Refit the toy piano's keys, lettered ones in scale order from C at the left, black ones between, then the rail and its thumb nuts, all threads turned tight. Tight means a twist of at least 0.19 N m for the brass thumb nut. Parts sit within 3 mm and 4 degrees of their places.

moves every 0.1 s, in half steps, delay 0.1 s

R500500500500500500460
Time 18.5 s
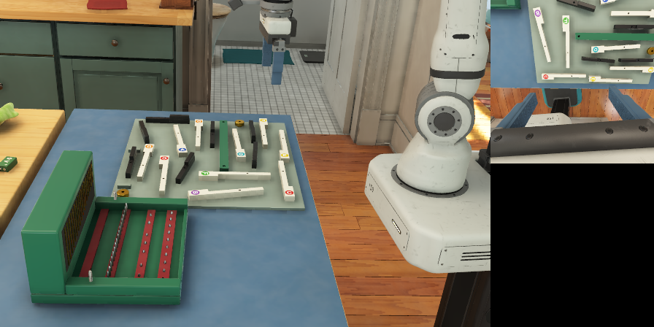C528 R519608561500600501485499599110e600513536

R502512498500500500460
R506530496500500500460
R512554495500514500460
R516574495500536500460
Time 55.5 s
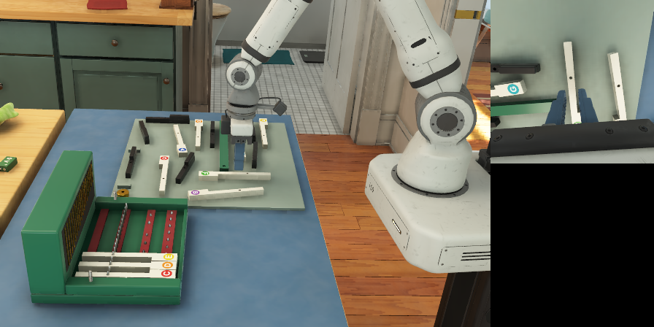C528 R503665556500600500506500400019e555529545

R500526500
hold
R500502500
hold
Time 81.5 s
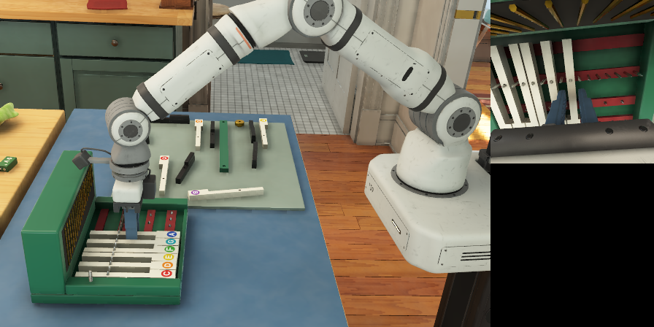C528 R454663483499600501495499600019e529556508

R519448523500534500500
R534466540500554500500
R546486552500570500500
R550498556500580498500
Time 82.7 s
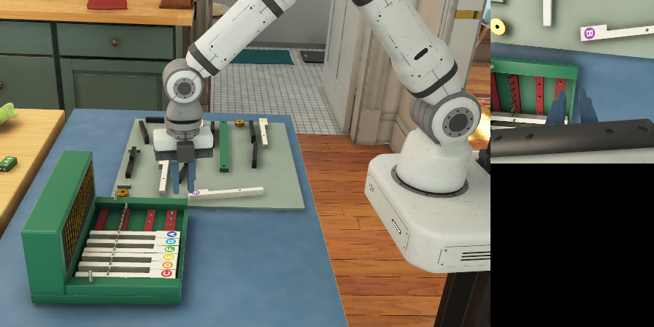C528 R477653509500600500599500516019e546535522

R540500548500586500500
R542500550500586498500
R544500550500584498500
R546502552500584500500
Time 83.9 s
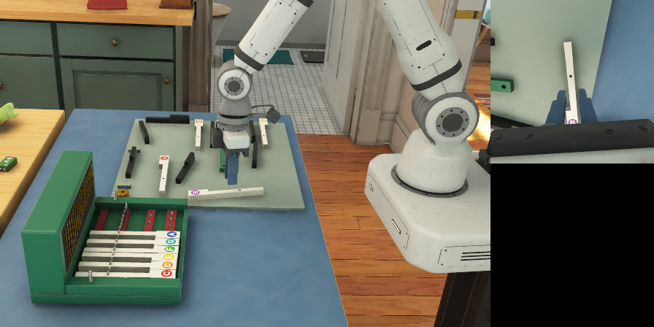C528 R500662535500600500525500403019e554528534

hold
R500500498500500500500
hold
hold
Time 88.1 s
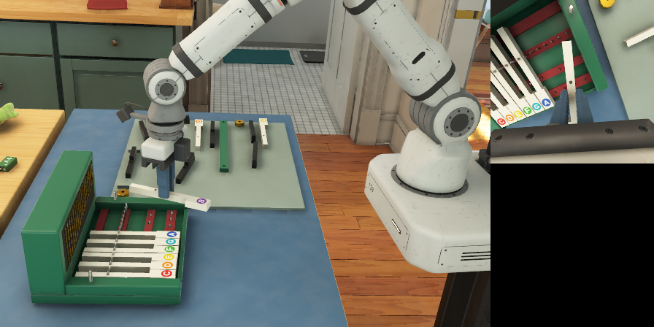C528 R467651499500600501523499597011e542539518

R460504460498454502500
R454516462498476500500
R453526470
R461532482
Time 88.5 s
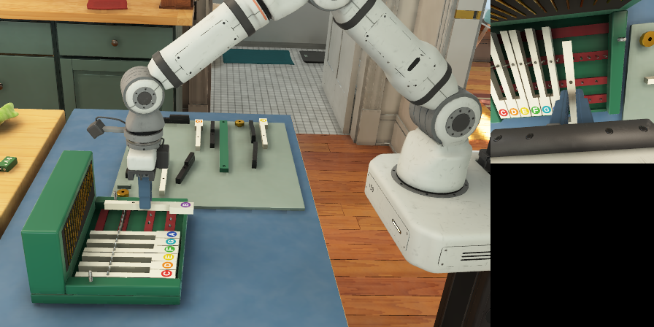C528 R458653491500600500495500600011e536546513

R474524495
R490512500
R498502500
hold
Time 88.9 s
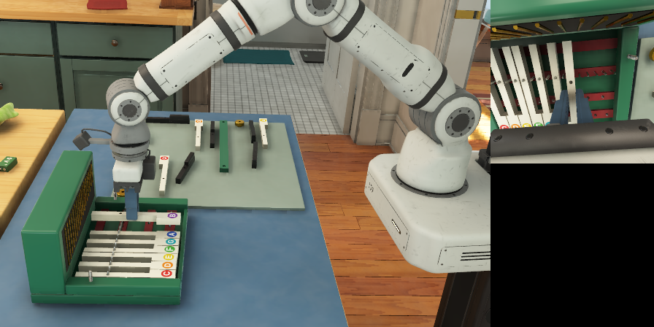C528 R453658490500600500495500600011e530553512

hold
R500500500
R500504500
R500506502
R500508502
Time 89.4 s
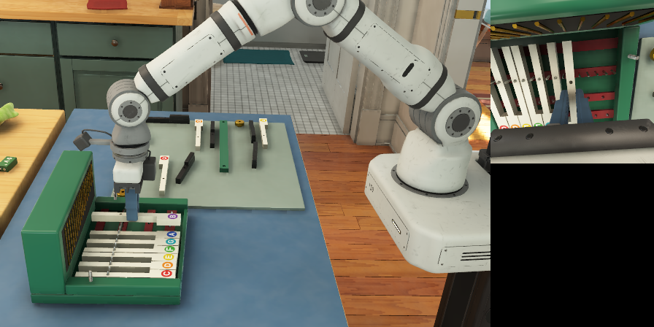C528 R453658490499600500495500600011e530553512

R500506500
R500508500
R500508500
R500508500
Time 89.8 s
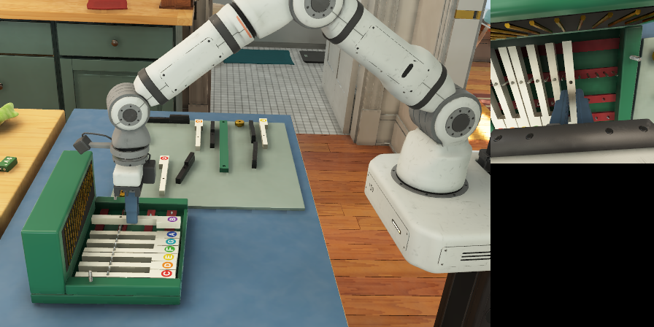C528 R453660490500600500495500600011e530554512

R500508500
R500508500
R500510500
R500510500
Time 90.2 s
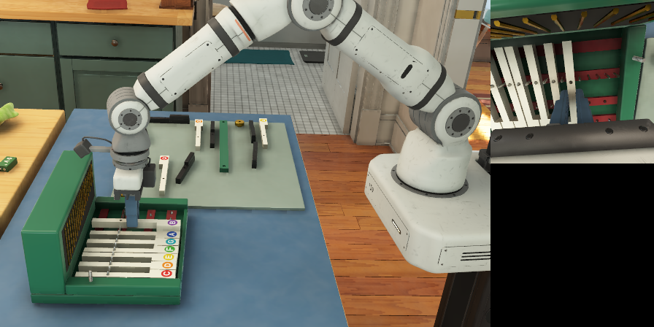C528 R453662490499600500495500600011e529555511

R500510500
R502510500
R502508500
hold
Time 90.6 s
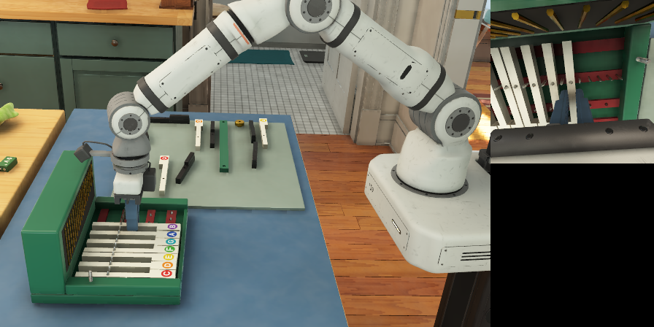C528 R453664490499600500495500600011e528556511

hold
R500500500502500500510
R500500500502500500508
hold
hold
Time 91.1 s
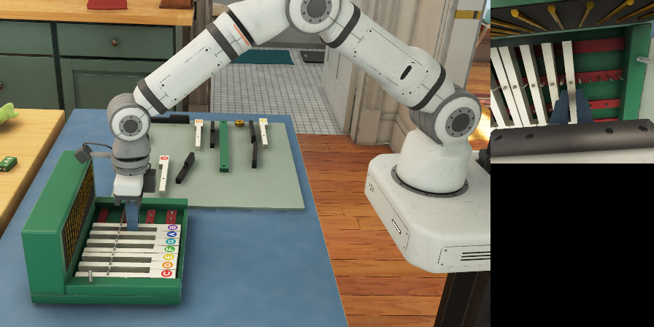C528 R453664490499600501495499600013e528556511

R500494502
R500476500
R500456504500498500500
R503446518498488500500
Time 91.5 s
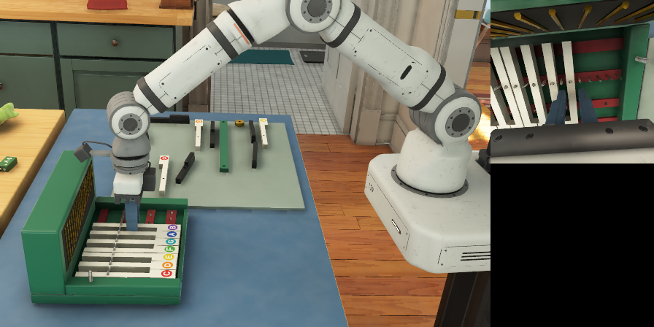C528 R453664490499600501495499600019e529555511

R504448538498474500500
R507468570500454500500
R510490599500434500500
R511502611500422500500
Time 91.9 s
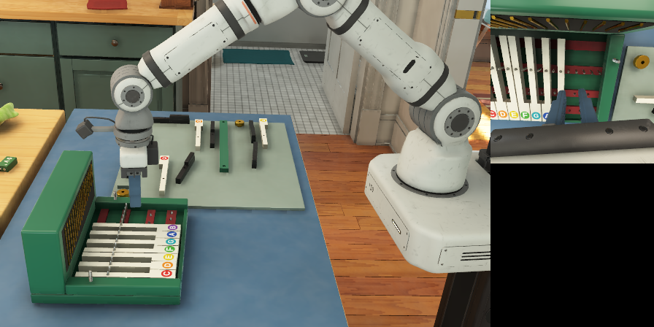C528 R454653498499600500476499597019e533549516

R511502611500416500500
R509500607500412502500
R511502605502412500500
R511502609502414500500
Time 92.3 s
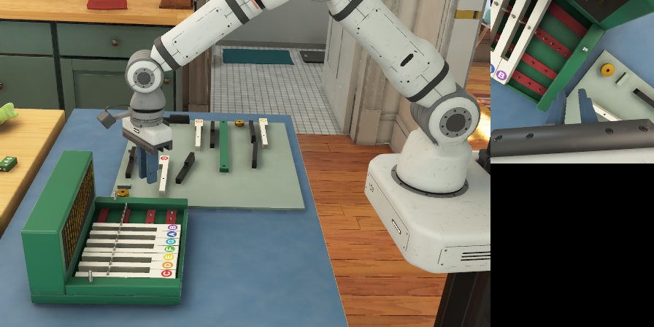C528 R457653521499600499426500567019e534545528

R511504611502416500500
R512510603500426500500
R510520587500440500500
R506532554502460500500
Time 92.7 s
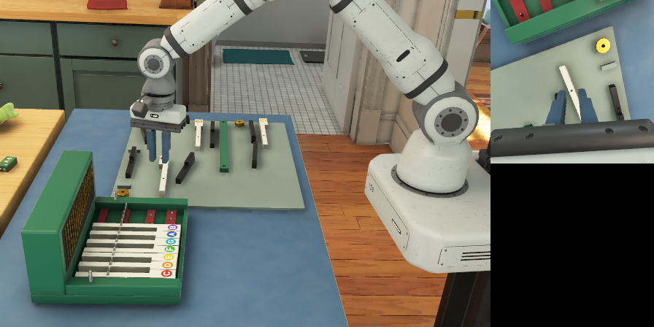C528 R459655543500600499401500513019e535544539

R503538526502478500500
R500526508
hold
hold
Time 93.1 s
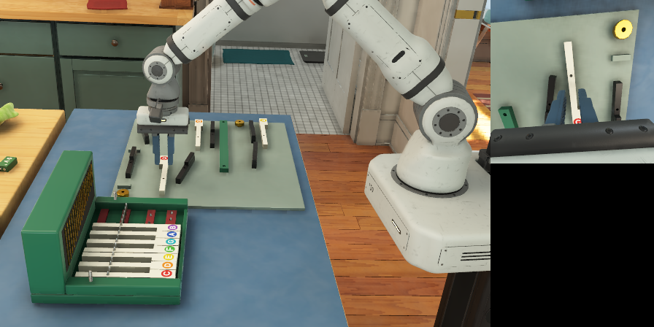C528 R460661551500600500400500494019e533547543

hold
hold
hold
R502516500
